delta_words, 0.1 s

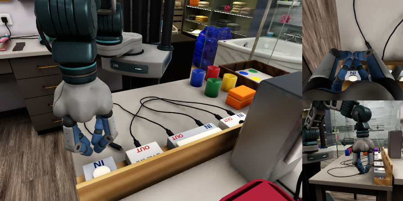R -115 302 295, 1 100 -2, 95 -2 -31, 12, tips 0 -15 157, 15 0 157, 0 15 158, -15 0 157. Base. Camera 360, 3 53 85, 100 -5 0

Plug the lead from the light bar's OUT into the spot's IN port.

R right 2 up 1 away 5 ccw 3 open 10t500492500i509500500m500508500r491500500 B500500500
